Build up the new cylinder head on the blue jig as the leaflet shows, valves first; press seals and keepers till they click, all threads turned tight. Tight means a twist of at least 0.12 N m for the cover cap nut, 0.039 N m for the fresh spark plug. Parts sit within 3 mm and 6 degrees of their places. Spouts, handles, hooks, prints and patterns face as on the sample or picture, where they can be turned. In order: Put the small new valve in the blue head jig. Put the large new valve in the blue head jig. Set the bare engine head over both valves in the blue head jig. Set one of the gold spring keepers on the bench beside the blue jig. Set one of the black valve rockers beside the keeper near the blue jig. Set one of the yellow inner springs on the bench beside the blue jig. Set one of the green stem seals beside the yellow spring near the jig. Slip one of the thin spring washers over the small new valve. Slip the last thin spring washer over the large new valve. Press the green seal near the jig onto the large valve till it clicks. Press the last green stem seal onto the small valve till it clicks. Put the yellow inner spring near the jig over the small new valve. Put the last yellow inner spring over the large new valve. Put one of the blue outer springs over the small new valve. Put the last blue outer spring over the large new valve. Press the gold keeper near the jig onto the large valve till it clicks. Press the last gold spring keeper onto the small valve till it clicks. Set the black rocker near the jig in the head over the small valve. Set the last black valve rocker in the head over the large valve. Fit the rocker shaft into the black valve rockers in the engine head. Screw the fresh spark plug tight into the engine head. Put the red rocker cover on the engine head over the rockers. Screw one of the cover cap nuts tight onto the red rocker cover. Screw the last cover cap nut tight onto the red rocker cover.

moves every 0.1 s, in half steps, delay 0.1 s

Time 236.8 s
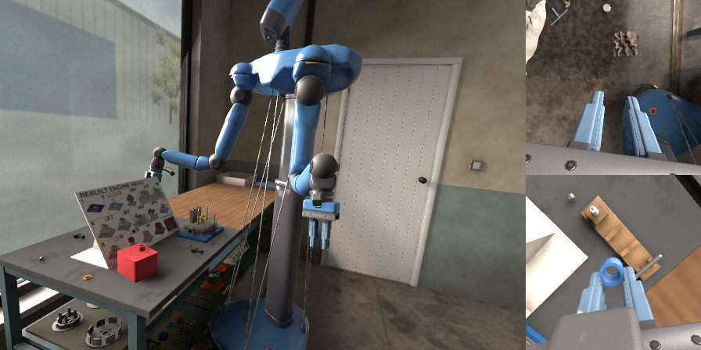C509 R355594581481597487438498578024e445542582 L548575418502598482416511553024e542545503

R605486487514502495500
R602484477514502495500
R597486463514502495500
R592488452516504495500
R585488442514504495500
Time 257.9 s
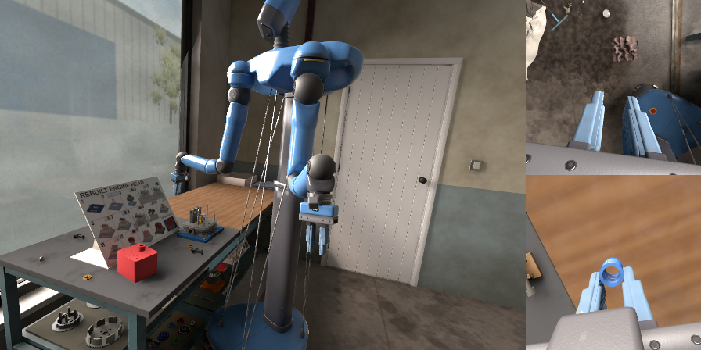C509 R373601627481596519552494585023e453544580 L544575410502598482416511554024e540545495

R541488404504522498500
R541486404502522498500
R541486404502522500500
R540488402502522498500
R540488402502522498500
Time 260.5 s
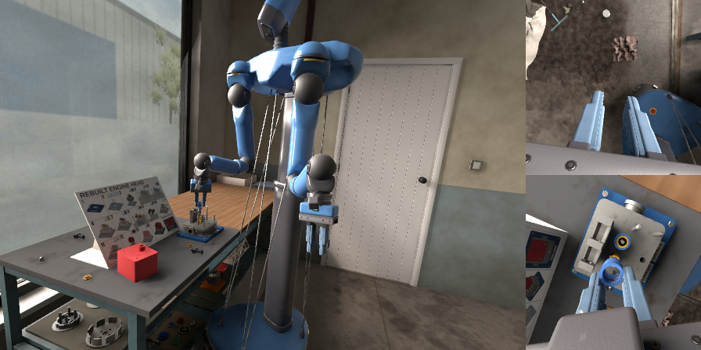C509 R431591543492596526596500528023e482542592 L544575410502598482416511554024e540545495

R502530496514500503500
R500532498
R500530500504500502500
R500522500
R500514500
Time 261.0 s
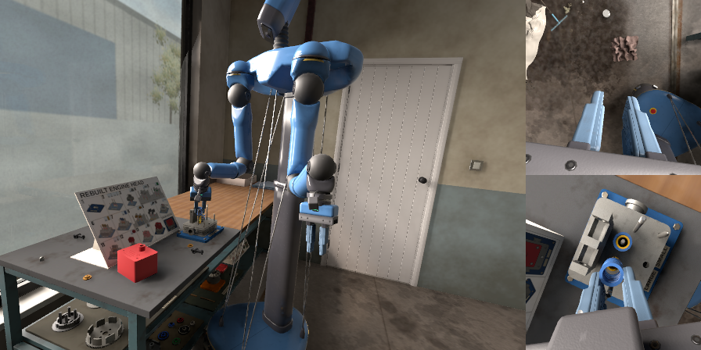C509 R431599542490593535596500528023e478543590 L544575410502598482416511554024e540545495

R500506502
R500502504
hold
R498500502
R498502502496500498500
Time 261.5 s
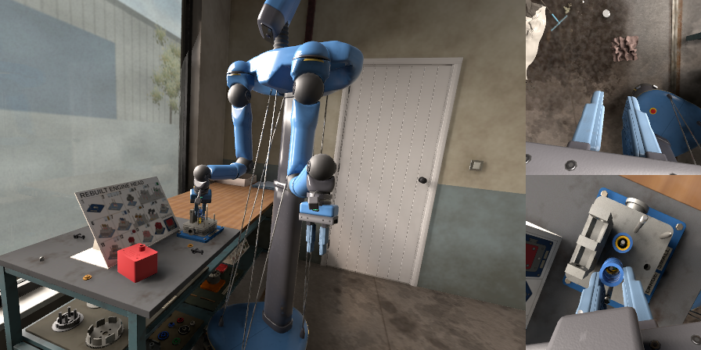C509 R431602543490593535596500528023e479543590 L544575410502598482416511554024e540545495

R500502502492500497500
R500500502490500497500
R500500502490500497500
R500502502492500497500
R500502500494500499500
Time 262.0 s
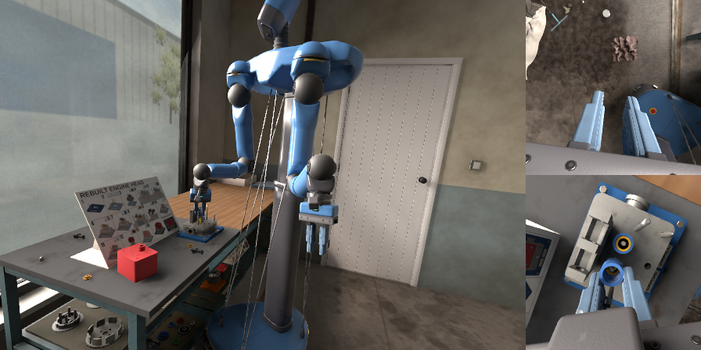C509 R431602543492596528596500528023e481542592 L544575410502598482416511554024e540545495

hold
hold
hold
R500510500
R500522500
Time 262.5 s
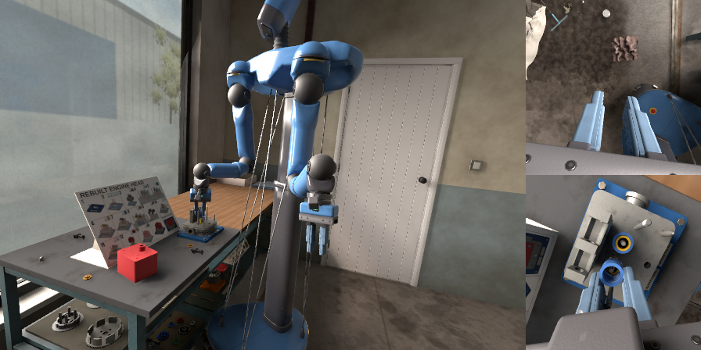C509 R431603543493596526596500528023e482542592 L544575410502598482416511554024e540545495

R500528500
R500526500
R500520500
R500514500
R500508500
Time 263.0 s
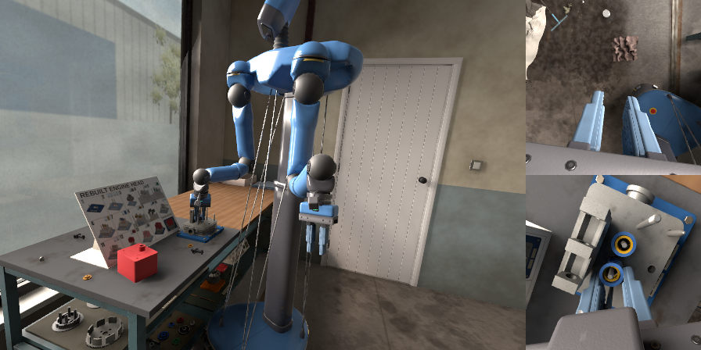C509 R431609543493596526596500528023e482542592 L544575410502598482416511554024e540545495

hold
hold
R500500500498500500510
R500500500498500500504
hold
hold
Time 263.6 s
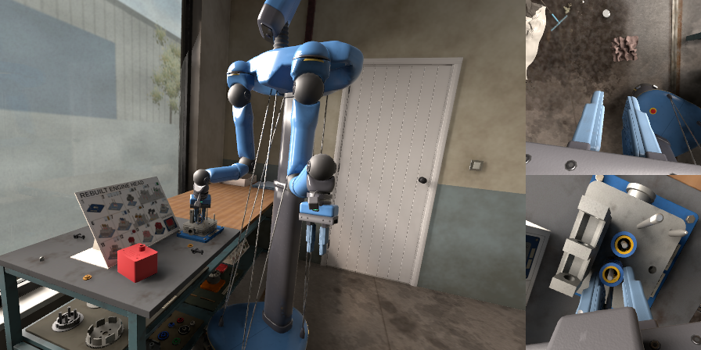C509 R431610543493597525596500528023e482542592 L544575410502598482416511554024e540545495

hold
hold
hold
hold
hold
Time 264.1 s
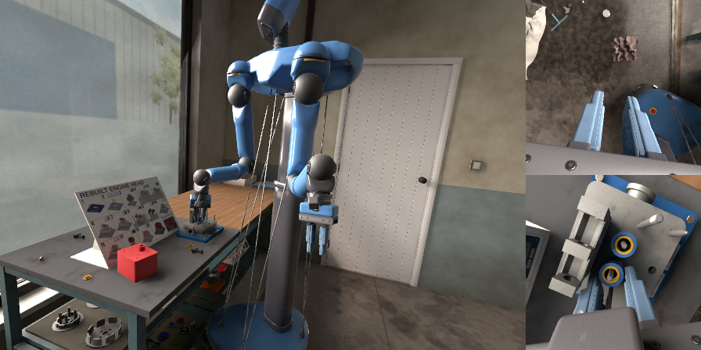C509 R431610543493597525596500528027e482542592 L544575410502598482416511554024e540545495

R500484500
R500466500
R500446502
R500428500500500500493
R501420486
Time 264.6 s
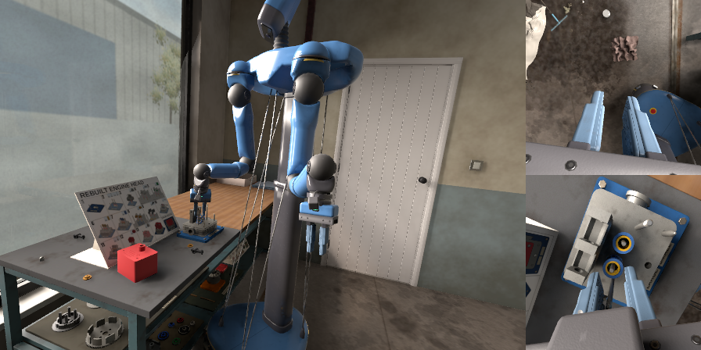C509 R430601543493597525596500528027e483542592 L544575410502598482416511554024e540545495

R501424466496500498500
R499454434492500497500
R497492406487502495500
R496524398487502495500
R498544404485502495500
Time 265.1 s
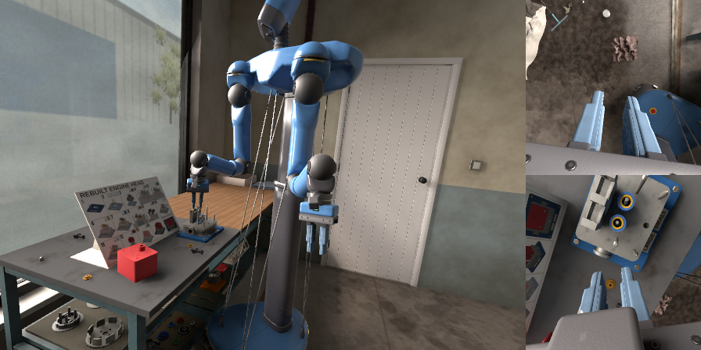C509 R430589527495598518596500527020e476544585 L544575410502598482416511554024e540545495

R500568422485502495500
R500586444485502495500
R500590464486502497500
R500588478486502497500
R501578488488502497500
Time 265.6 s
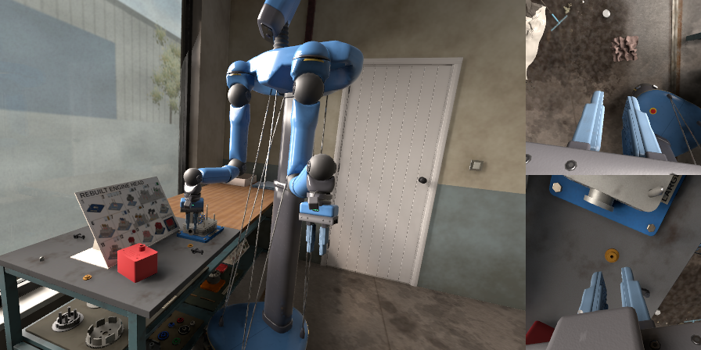C509 R430610510499600506597500526020e470545576 L544575410502598482416511554024e540545495

R499562494490502497500
R500544498
R500528500
R500512500498500500500
hold
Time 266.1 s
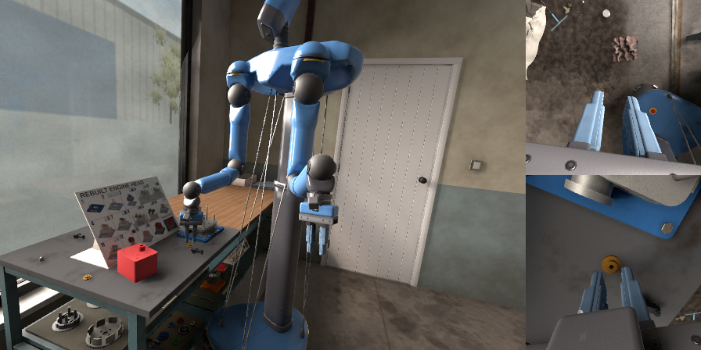C509 R430623509500600500597500525020e469545575 L544575410502598482416511554024e540545495

hold
R500510502
R498518502
R496518500500500502500
R498514498
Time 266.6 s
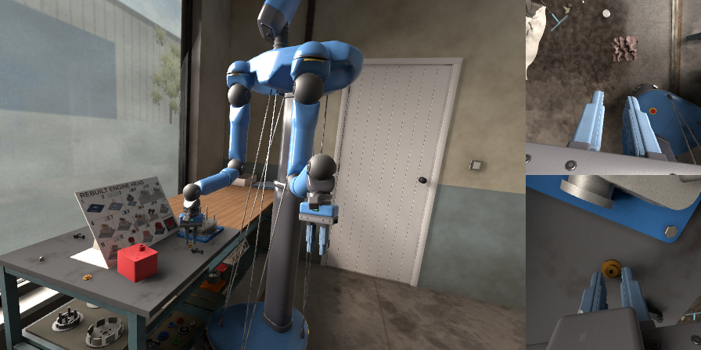C509 R430625509500600500597500525020e469545575 L544575410502598482416511554024e540545495

R500512500
R500510500
hold
hold
R500500502500500500480
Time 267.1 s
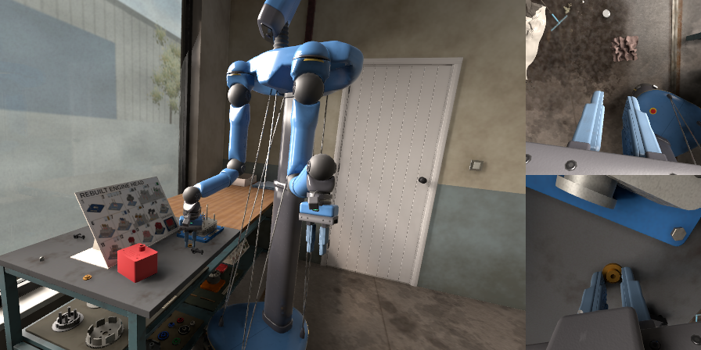C509 R430628509499600500597501525020e469545574 L544575410502598482416511554024e540545495

hold
hold
hold
hold
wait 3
R500486500
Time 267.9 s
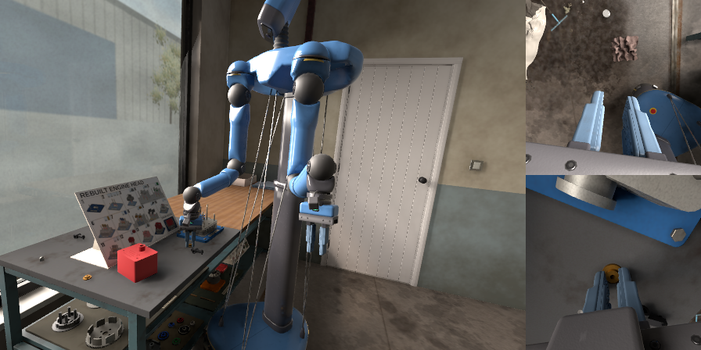C509 R430628509500600500597500525014e469545575 L544575410502598482416511554024e540545495

R500468500
R500446502500502500500
R500426504
R501410512500504500500
R502404520
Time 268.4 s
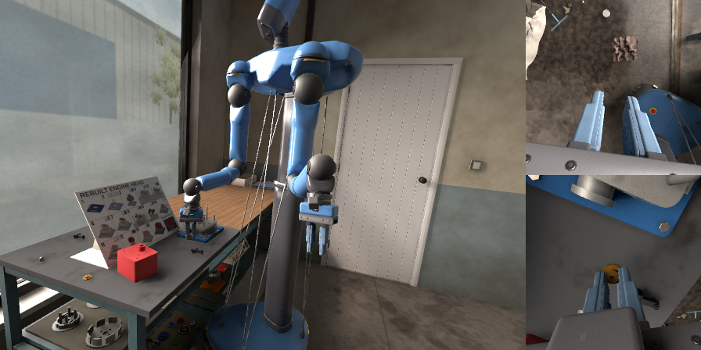C509 R430617509499600500597501524014e471545577 L544575410502598482416511554024e540545495

R501404534500502498500
R501412548502504498500
R501430568502504500500
R501450586502502500500
R501470592502502500500
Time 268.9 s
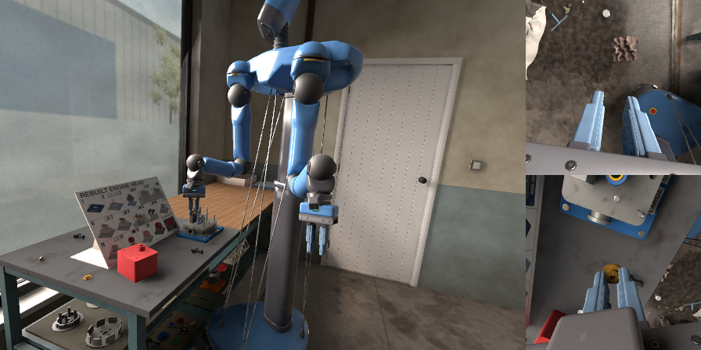C509 R430593520500600499598500521014e477544585 L544575410502598482416511554024e540545495

R501486588502504500500
R502500576
R500510558
R500518536
R500520518
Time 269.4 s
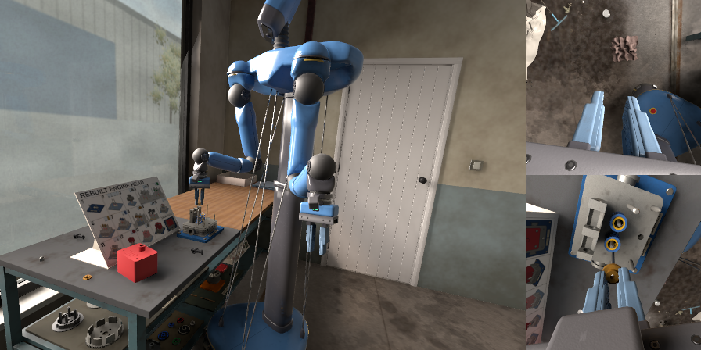C509 R430589542500600500598500519014e492540592 L544575410502598482416511554024e540545495

hold
R500504502
R500500500
hold
hold
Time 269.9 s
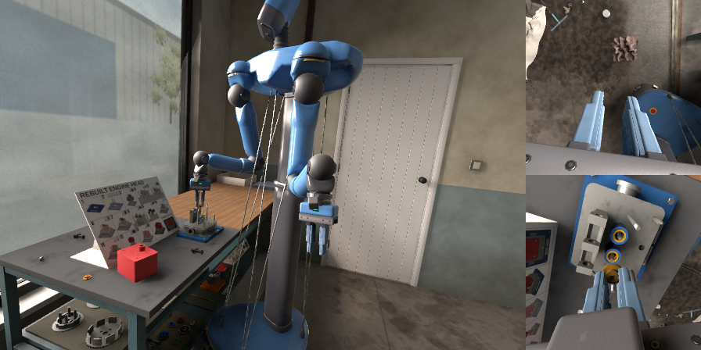C509 R430592544500600500598500519014e494539592 L544575410502598482416511554024e540545495

hold
R500512498498502500500
R500526498
R500534500
R500532500
R500526500
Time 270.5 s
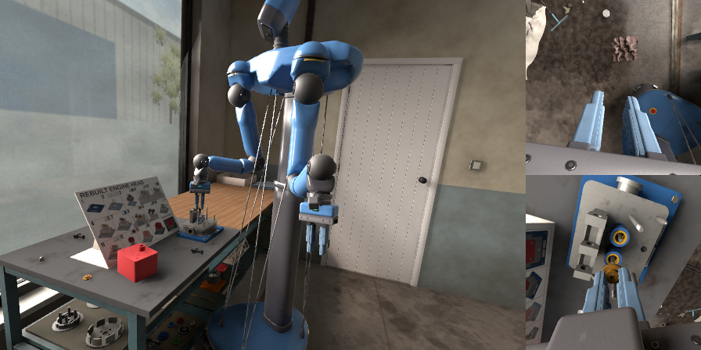C509 R430597544500600500598500518014e494539592 L544575410502598482416511554024e540545495

R500518500
R500510500
R500508500
hold
hold
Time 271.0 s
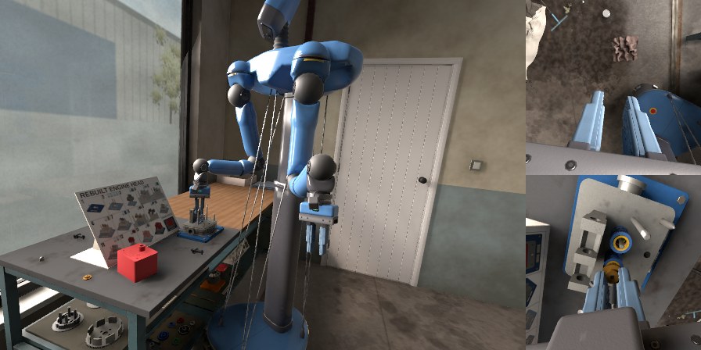C509 R430602544500600499598500518014e494539592 L544575410502598482416511554024e540545495

hold
R500510500
R500520500
R500524500
R500522500
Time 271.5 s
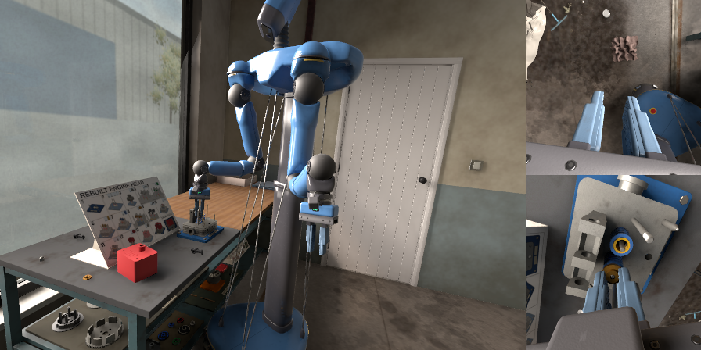C509 R430604544500600500598500518014e494539592 L544575410502598482416511554024e540545495

R500526500
R500534500
hold
hold
R500526500
